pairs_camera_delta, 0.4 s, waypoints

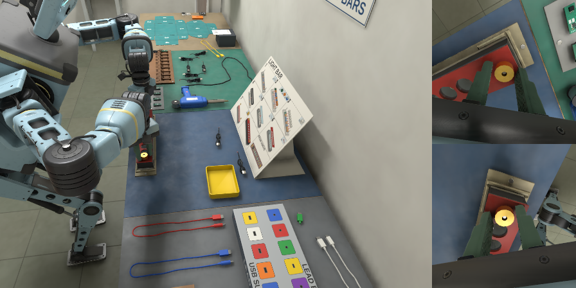R -248 35 1007, -5 75 66, -77 40 -50, 31. L -294 -148 1212, -4 75 66, 50 -55 66, 31. Base. Camera 770, 4 -75 -66

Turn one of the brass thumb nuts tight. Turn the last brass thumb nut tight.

R: rotation rx=+2.2 ry=-38.4 rz=-33.6 | L: position x=+0 y=+0 z=+0 rotation rx=+2.2 ry=-38.4 rz=-33.8
